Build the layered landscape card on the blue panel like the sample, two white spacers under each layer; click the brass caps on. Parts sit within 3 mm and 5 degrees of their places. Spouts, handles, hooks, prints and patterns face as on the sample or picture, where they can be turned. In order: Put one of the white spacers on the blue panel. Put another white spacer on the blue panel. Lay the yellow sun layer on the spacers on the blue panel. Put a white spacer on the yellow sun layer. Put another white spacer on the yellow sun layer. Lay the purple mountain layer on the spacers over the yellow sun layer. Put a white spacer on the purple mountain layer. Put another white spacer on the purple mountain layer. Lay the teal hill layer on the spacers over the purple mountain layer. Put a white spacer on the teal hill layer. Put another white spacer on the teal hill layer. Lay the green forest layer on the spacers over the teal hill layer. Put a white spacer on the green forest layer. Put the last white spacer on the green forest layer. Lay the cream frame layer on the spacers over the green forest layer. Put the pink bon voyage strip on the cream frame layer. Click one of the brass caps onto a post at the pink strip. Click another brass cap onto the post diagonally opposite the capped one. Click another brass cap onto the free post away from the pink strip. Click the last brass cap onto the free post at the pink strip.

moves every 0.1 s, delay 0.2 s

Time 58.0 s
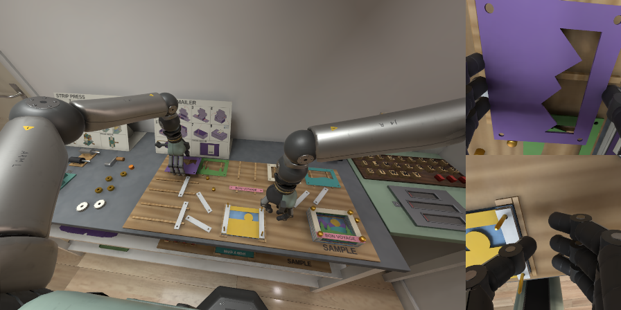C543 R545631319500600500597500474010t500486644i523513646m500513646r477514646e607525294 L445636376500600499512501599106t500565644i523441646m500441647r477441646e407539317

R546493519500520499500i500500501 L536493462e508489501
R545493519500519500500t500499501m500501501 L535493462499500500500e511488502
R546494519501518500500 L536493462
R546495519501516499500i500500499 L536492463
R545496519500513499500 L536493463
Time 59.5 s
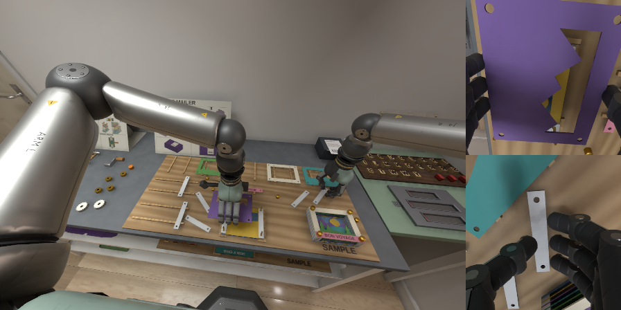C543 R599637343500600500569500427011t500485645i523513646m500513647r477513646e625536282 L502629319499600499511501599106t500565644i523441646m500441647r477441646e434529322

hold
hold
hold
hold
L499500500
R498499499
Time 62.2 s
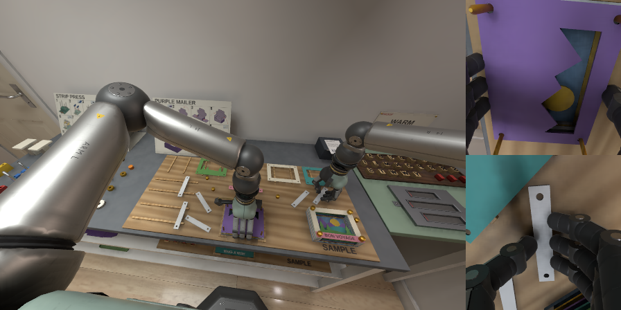C543 R597642343500600500569500427011t500485645i523513646m500513647r477513646e625538283 L511642313501600499512501599106t500565644i523441646m500441647r477441646e445537325

hold
hold
hold
L498499500
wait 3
Rt500504500i500497501m500496500r500497501 Lt500496501i500502501m500502501r500502501
R499500499t500506500i500496501m500494500r500496501 Lt500501500i500500501m500500501r500500501
Ri500495500m500494500r500495500 Li500499500m500499500r500499500
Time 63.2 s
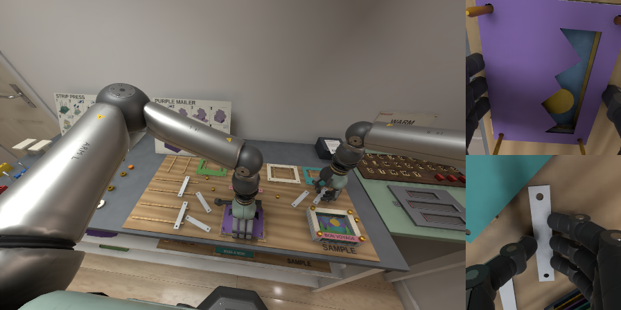C543 R597642343500600500569500427011t500485645i523513646m500513647r477513646e625538283 L511642314501600499512501599106t500565644i523441646m500441647r477441646e445537325

Rt500506500i500494500m500494500r500494500 Lt500501500
Rt500502499i500498499m500498499r500498499 Lt500501500i500499499m500499499r500499499
Rt500505498i500497499m500497499r500497499 Lt500501500i500498500m500498500r500499500
Rt500508496i500496498m500495498r500496498 Lt500505500i500495500m500495500r500495500
Rt500509496i500495498m500495498r500495498 Li500493500m500493500r500493500
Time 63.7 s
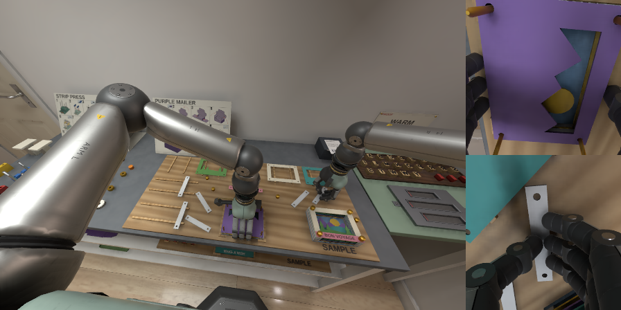C543 R597642343500600500569500427000t500490645i523508647m500508647r477508647e625538283 L511642314501600499512501599110t500567644i523439646m500439646r477439646e445537325

Lt500502500
hold
L499498499t500493501i500504501m500503500r500504501
R499498499 L498490499t500490500i500508500m500507500r500508500
R499495499 L497479499t500488500i500511500m500509500r500511500
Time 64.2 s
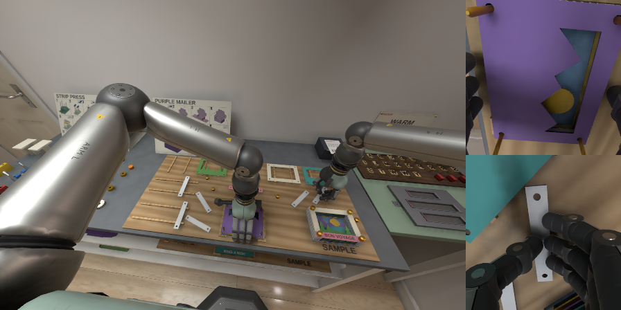C543 R597642343500600500569500427000t500490645i523508647m500508647r477508647e625538283 L511642314501600499512501599118t500569644i523433646m500433646r477433646e445537325

R499487499 L492470499500503500500t500490500i500511500m500510500r500511500
R497478498 L484467498500507500500t500493500i500510500m500511500r500510500
R491469495500497500500 L471473498500509500500t500495500i500511500m500511500r500511500e471479492
R484465493500493500500 L460484498500511500500t500494500i500511500m500511500r500511500e462485491
R475468489500489500500 L453498499500512500500t500493500i500512500m500511500r500512500e456497492
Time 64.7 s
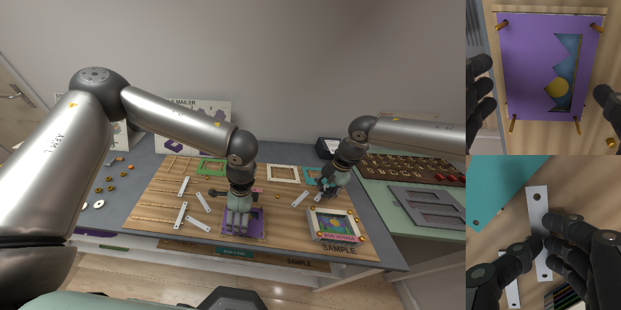C543 R595633342500600500570500429000t500490645i523508647m500508647r477508647e625534281 L503628314501600499521501598090t500556645i523450646m500449646r477450646e435527322

R466474485500486500500 L449508499500513501500t500492500i500512500m500512500r500512500e455505492
R459484482499484500500 L450513499501512501500t500491500i500510500m500512500r500510500e456507490
R455491479499483500500 L451515499501510500500t500490500i500505500m500505500r500505500e457510487
R452496478500482500500 L456516499500507500500t500490500i500504500m500505500r500504500e459511486
R450499478500482500500 L463515498500504500500t500490500i500502500r500502500
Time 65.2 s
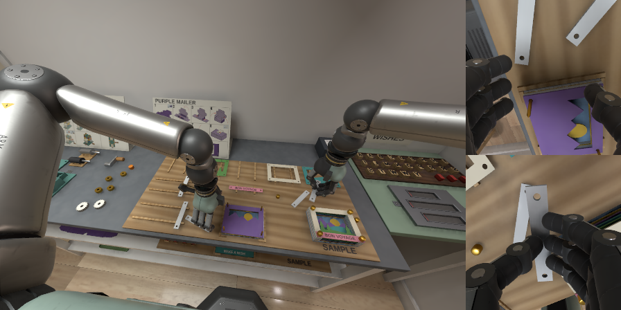C543 R579622335500600500585500447000t500490645i523508647m500508647r477508647e623527281 L480631313500600500540500592066t500547645i523464646m500464647r477464646e415527318

R451502477500482501500e478495518 L476514499t500499500m500501500
R451503477500483501500 L488512500t500496500i500503500m500504500r500503500
R452503478500486501500 L496506499500500501500t500498500i500501500m500501500r500501500
R453503478499489501500 Lt500499500
R456503479500492501500 Lt500495500i500502500m500502500r500501500
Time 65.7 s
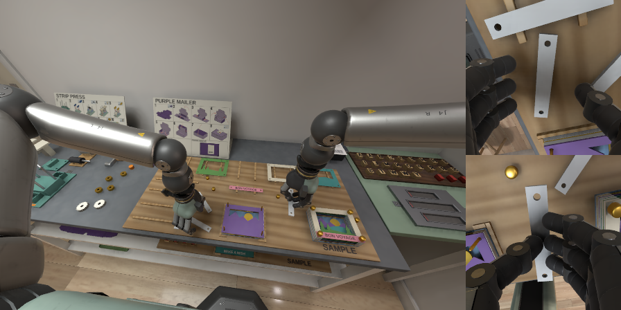C543 R550623321501600501598500480000t500490645i523508647m500508647r477508647e611524291 L466639313500600500545500589053t500538645i523468646m500468647r477468646e400534312

R464504483500495501500 Lt500499500i500499500m500499500r500499500
R476507488 Lt500499500i500499500m500499500r500499500
R488509493 Lt500499500
R496505497
hold
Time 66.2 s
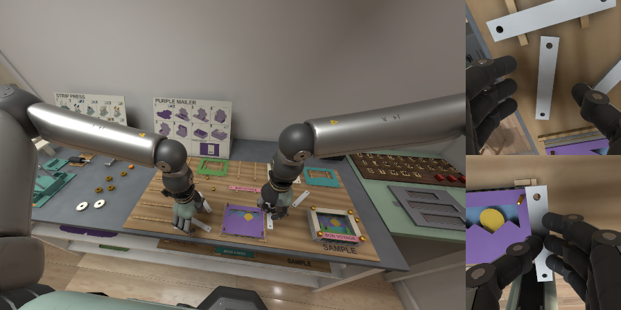C543 R534626314500600500599500488000t500490645i523508647m500508647r477508647e600525299 L466639313500600500545500589051t500536645i523467646m500467647r477467646e401533312

Lt500499500
L500500499
hold
hold
R501500499 L501499499
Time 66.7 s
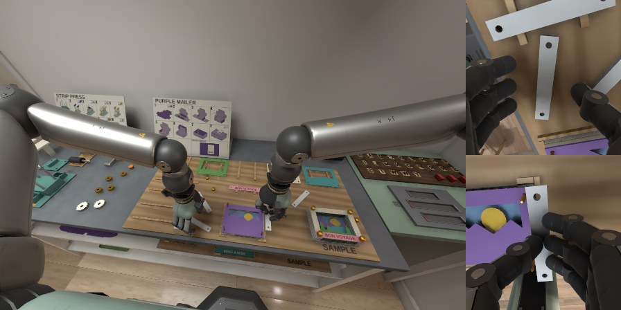C543 R533627314500600500599500488000t500490645i523508647m500508647r477508647e599526300 L466639313500600500545500589051t500535645i523467646m500467647r477467646e400534312

R502500499 L502500499
R502500499
hold
L500499499
hold
R497500498e495496501 Lt500496500i500503500m500503500r500503500
R492502496e490498504 L502500499t500493500i500507500m500507500r500507500
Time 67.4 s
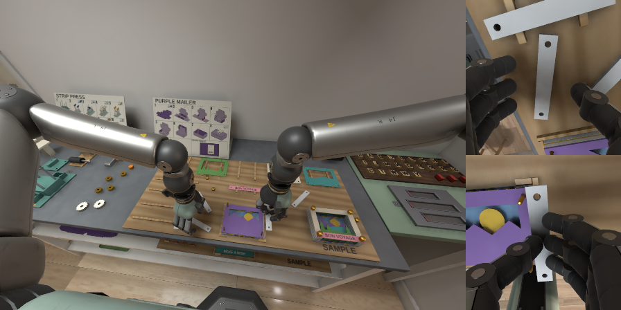C543 R534627314500600500599500488000t500490645i523508647m500508647r477508647e599526300 L466639313500600500545500589051t500535645i523467646m500467647r477467646e401534312

R489502495 Lt500490500i500510500m500510500r500510500
R490502496 L502500499t500488500i500511500m500512500r500511500
R493503497 L502501498t500488500i500512500m500512500r500512500
R497503498 L502502498t500490500i500508500m500508500r500508500
R499503498 L502502498t500496499i500502500m500502500r500502500
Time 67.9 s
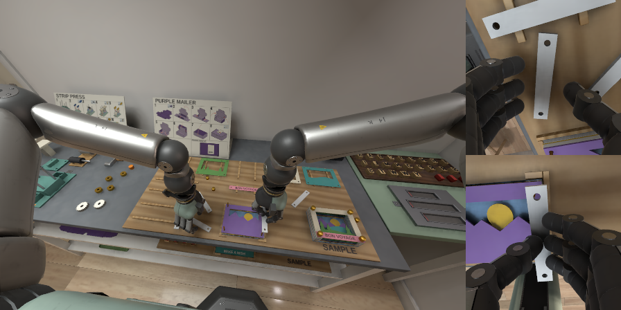C543 R530628312500600500599500488000t500490645i523508647m500508647r477508647e595525301 L467639313500600500545500589033t500527645i523476647m500476647r477476647e401534313

R500505499 L502501499t500499500i500501500m500501500r500501500
R500509499 L501502499t500497500i500504500m500504500r500504500
R501511499 L501502499t500498500i500501500m500502500r500501500
R501512499 L501503499t500494498i500503499m500503499r500503499
R500512499 L501503499t500498500i500502500m500502500r500502500
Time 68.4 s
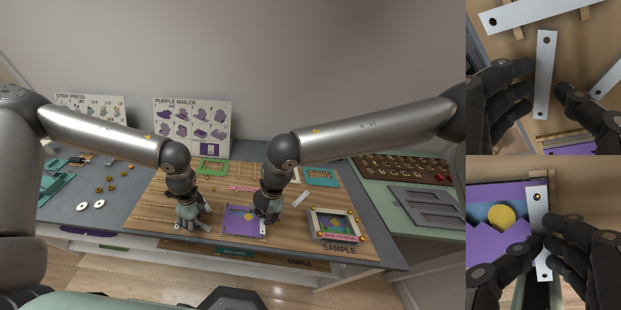C543 R529632312500600500599500488000t500490645i523508647m500508647r477508647e593528303 L467641313500600500545500589016t500518645i523485647m500485647r477484647e403535314

R500509499 L500503499t500498500m500502500
R500505499 L500503499t500500501i500500501m500501500r500500501
R500502499501500500500 L500502499t500499500i500501500r500501500
L501501499
L501501499
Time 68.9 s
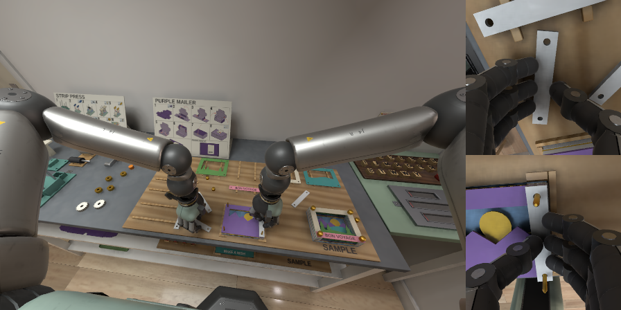C543 R529637312500600500599500488000t500490645i523508647m500508647r477508647e593531304 L468643313500600500545500589010t500515645i523486647m500487646r477486647e403536314

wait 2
L500499499
hold
Rt500508496i500496498m500496498r500496498 Lt500497500i500504500m500503500r500504500
Rt500501498i500501499m500501499r500501499 L500500499t500496500i500505500m500504500r500505500
Rt500494499i500506499m500506499r500506499 Lt500496500i500505500m500504500r500505500
